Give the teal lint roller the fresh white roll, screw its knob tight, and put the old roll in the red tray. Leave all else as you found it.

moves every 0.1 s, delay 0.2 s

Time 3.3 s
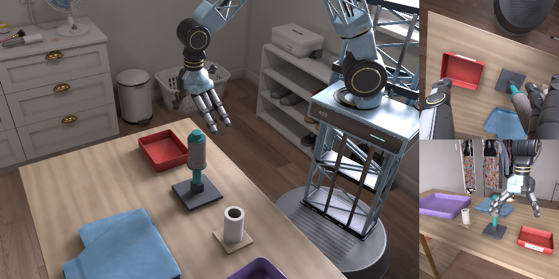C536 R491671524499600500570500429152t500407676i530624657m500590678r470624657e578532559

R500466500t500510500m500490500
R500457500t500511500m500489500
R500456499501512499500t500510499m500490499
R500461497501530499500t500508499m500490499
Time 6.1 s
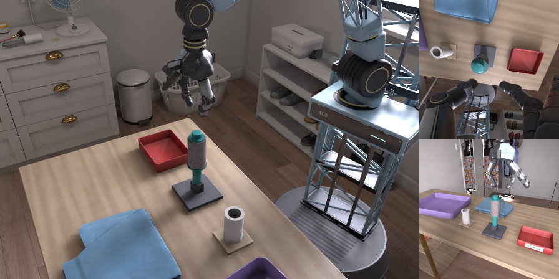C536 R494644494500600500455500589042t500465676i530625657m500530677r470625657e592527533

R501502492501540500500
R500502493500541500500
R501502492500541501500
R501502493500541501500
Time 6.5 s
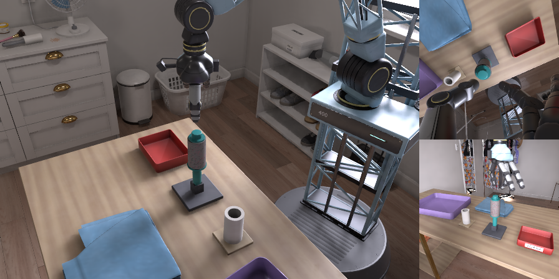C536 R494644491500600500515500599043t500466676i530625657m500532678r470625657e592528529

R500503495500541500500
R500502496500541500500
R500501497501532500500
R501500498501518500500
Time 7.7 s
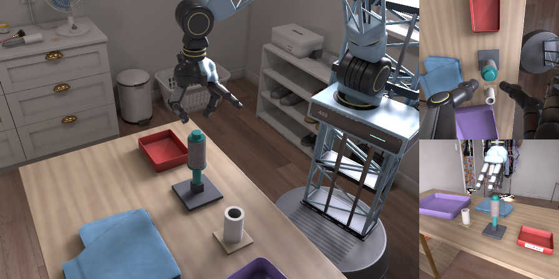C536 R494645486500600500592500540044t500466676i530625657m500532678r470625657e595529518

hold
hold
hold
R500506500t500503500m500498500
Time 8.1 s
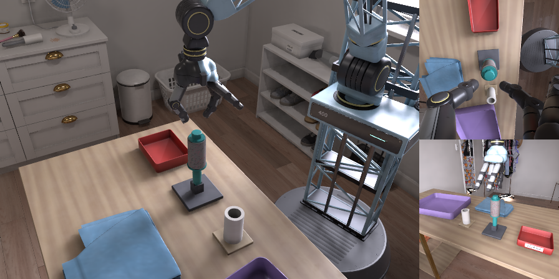C536 R494645487500600500592500540044t500466676i530625657m500532678r470625657e595529518

R500512499t500501500m500499500
R500520499t500505499i500497502m500493499r500497502
R500524499t500501500i500499500m500499500r500499500
R501523499i500501499r500501499
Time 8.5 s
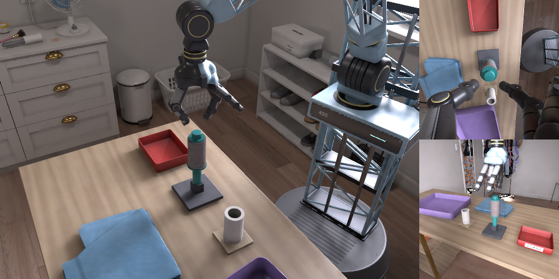C536 R494649486500600500592500540041t500467676i530625657m500531678r470625657e593530517

R500519500t500506498i500499501m500492498r500499501
R500513500t500501500i500501499m500500501r500501499
R500508500t500504499i500499501m500495499r500499501
R500506500t500499501i500502499m500503501r500502499
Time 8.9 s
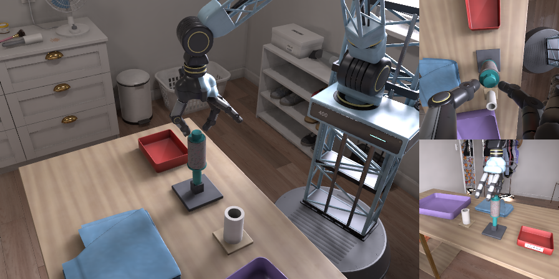C536 R494658486500600500592500540033t500470675i530624658m500526677r470624658e591532514

R500506500t500500501
R500504500t500503501m500502501
R500503500t500504500m500502501
Rt500505500
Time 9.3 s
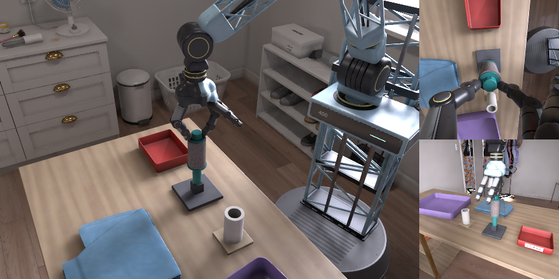C536 R494660486500600500592500540033t500470676i530625657m500527677r470625657e590533514

Rt500505500
Rt500501500
Rt500505498i500498502m500493499r500498502
R500503501500497500500t500510496i500494505m500484496r500494505
R500503501500481500500t500515494i500492506m500478493r500492506
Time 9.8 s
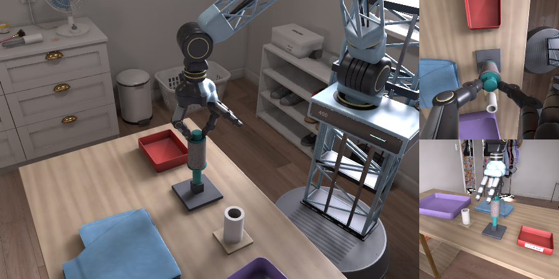C536 R494660486500600500592500540030t500474676i530625657m500527677r470625657e590533514

R500503500499464501500i500492506r500492506
R500502500499456501500t500515495i500492506m500480494r500492506
R500502500499455500500i500492505r500492505
R500502500499455500500i500492505r500492505
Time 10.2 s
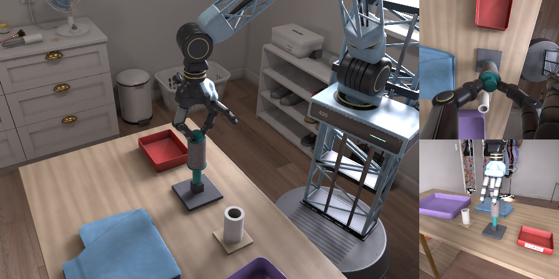C536 R494661486500600500572500569026t500476675i530616663m500525676r470616663e589532517

R500502500499454500500t500514495i500492505r500492505
R500502500499454500500i500492505r500492505
R500502500499455500500i500492505r500492505
R500502500499455500500i500492504r500492504
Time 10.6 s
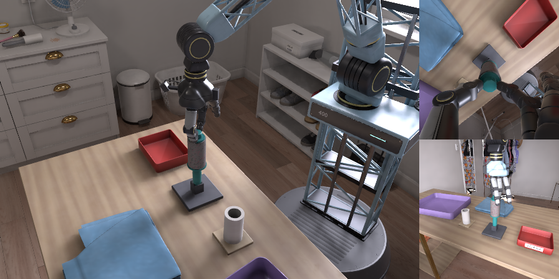C536 R495661486500600501513499599026t500476675i530607670m500525676r470607670e587532521

R500502500499455500500i500492504r500492504
R500502500499455500500
R500502500499455499500
R499502500499455499500
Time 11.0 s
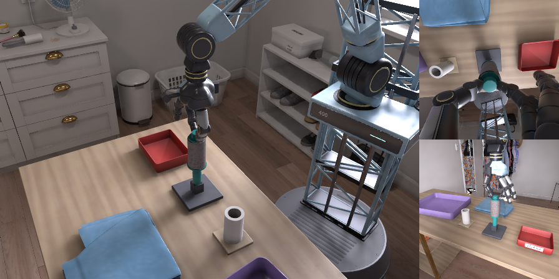C536 R495661486500600501448499586026t500476675i530598675m500525676r470598675e586531525

R499502500499454499500
R500502500499454499500
R500502500499455499500
R500502500500455499500e492501513
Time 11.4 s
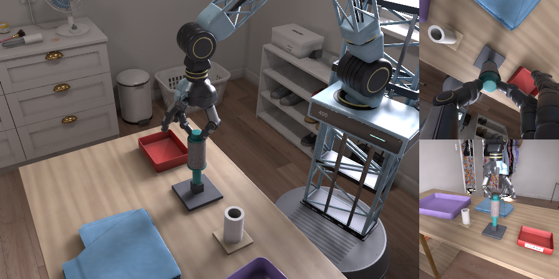C536 R495660486500600500406499534026t500475675i530596676m500525676r470596676e584531530

R500502500500455499500
R499502500500455499500
R500502499500454499500
R500502499500454499500
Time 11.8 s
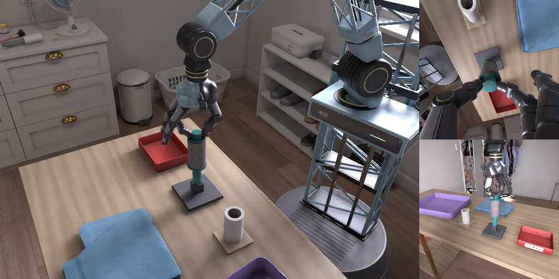C536 R495660487499600500405499469026t500475675i530596676m500525676r470596676e582531535

R500502500500455499500
R500502500500455499500
R500502499500455499500
R500502499500455499500
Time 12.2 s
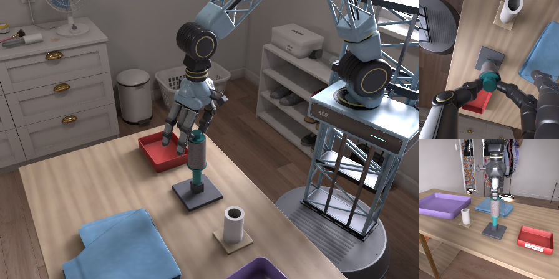C536 R495660487499600500446499416026t500475675i530596676m500525676r470596676e580532539

R500502499501454499500
R500502500501454499500e489505513
R500502500501455499500
R500502500500455500500
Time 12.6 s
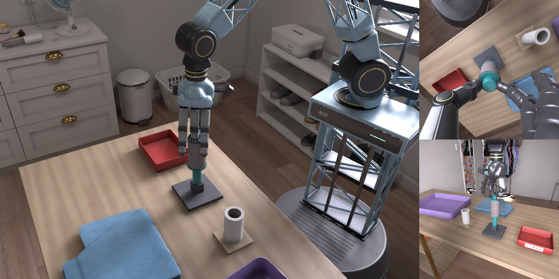C536 R494660487500600500510500401026t500475675i530596676m500524676r470596676e576533544

R500502499500454500500
R500502499500453500500
R500502499501453500500
R500502500501453500500
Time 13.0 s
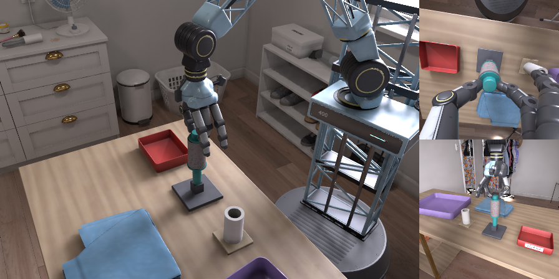C536 R494660486500600499571500429026t500475675i530596676m500524676r470596676e573535550

R500502500500452500500e488508518
R500502500500452500500
R500502500500453500500
R500502499500453500500
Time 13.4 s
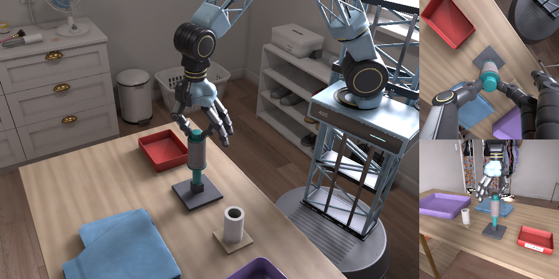C536 R494660486500600500600500492026t500475675i530596676m500524676r470596676e568537557

R500502500499456500500t500511496i500499500m500485495r500499500
R499500500500472500500t500504499m500495499
R500499500t500499500i500501500m500500501r500501500
Ri500501500m500501500r500501500
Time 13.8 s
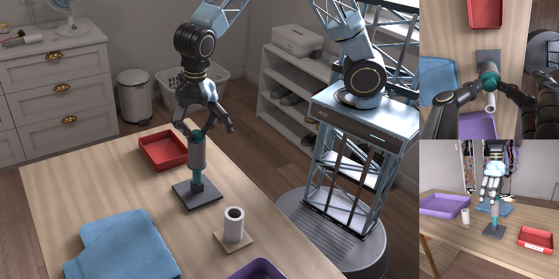C536 R494660486501600500584499554026t500475675i530595676m500525676r470595676e564541563

Rt500499500
Rt500499500m500500499
Rt500497500m500502500
R500499500499502500500t500491500i500509495m500506500r500509495
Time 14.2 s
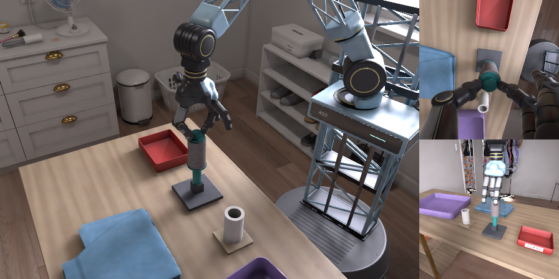C536 R494660486500600501582499557030t500474676i530596676m500527677r470596676e565541563

R500499500500517500500i500517490m500508501r500517490
R500499500500535501500t500494500i500517490m500505501r500517490
R501499499500545501500i500516489m500502501r500516489
R501498501500547500500i500513491m500499501r500513491
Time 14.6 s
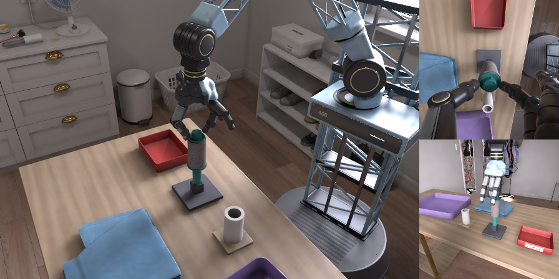C536 R494660486500600500594500534044t500466676i530609668m500533677r470609668e567539560

R500499501500547500500i500510492m500499500r500510492
R500499500501546500500i500507495r500507495
R501499500501546500500
R500499500500546500500
